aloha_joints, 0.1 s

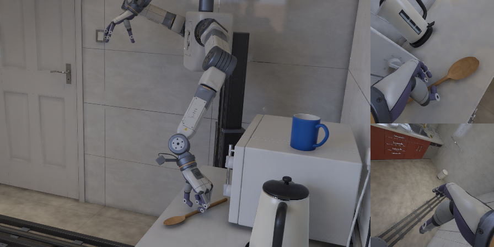R joints 110 22 -83 118 -104 97 -86, 451 0 514, 0 0 -100, 100 0 0, 96, tips 15 -12 123, 21 106 124, 4 106 125, -13 107 122, -28 104 102. L joints 36 75 -98 61 64 -50 137, 235 741 19, 0 0 -100, 55 -84 0, 15, tips 17 -26 107, 17 -68 108, 6 -43 75, -10 -41 66, -21 -39 59. Torso joints 888. Base. Camera 538 1905 636, -21 -94 -26, -98 20 5
[0.635, 1.311, -1.714, 1.070, 1.121, -0.869, 2.387, 0.16, 0.017, -0.026, 0.107, 0.017, -0.068, 0.108, 0.006, -0.043, 0.075, -0.010, -0.041, 0.066, -0.021, -0.039, 0.059, 1.924, 0.384, -1.454, 2.059, -1.808, 1.700, -1.497, 1.00, 0.015, -0.012, 0.123, 0.021, 0.106, 0.124, 0.004, 0.106, 0.125, -0.013, 0.107, 0.122, -0.028, 0.104, 0.102, 0.888, 0.000, 0.000, 0.000]

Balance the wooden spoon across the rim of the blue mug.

[0.633, 1.310, -1.716, 1.069, 1.115, -0.863, 2.386, 0.16, 0.017, -0.026, 0.107, 0.017, -0.069, 0.108, 0.006, -0.043, 0.074, -0.010, -0.041, 0.066, -0.021, -0.039, 0.060, 1.924, 0.384, -1.454, 2.059, -1.808, 1.700, -1.498, 1.00, 0.015, -0.012, 0.123, 0.021, 0.106, 0.124, 0.004, 0.106, 0.125, -0.013, 0.107, 0.122, -0.028, 0.104, 0.102, 0.888, 0.000, 0.000, 0.000]
